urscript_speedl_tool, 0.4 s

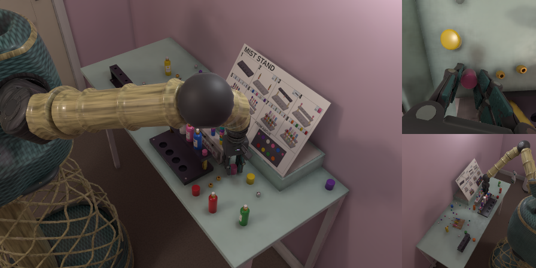R 117 1087 913, 0 100 0, -97 0 -25, 32. Base. Camera 1901, 0 71 70, 100 0 0

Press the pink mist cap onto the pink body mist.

speedl(in_tool([-0.001, 0.000, -0.022, 0.00, 0.00, 0.00]), a=5)
rq_move(255)
set_base([0.000, 0.000, 0.000])
